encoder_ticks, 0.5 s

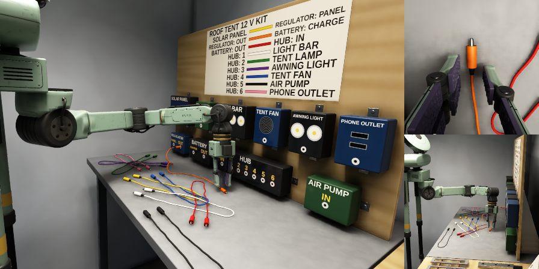R joints -33 89 83 94 -94 -92 41, 747 -152 37, -2 -12 -99, -98 20 0, 26. Torso joints 621. Base. Camera 182 -804 350, 57 80 -16, 82 -58 5
1667,3055,2987,3117,984,996,2509,26,621,0,0,2048

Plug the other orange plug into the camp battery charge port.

1664,3044,3007,3117,992,1016,2514,0,621,0,0,2048
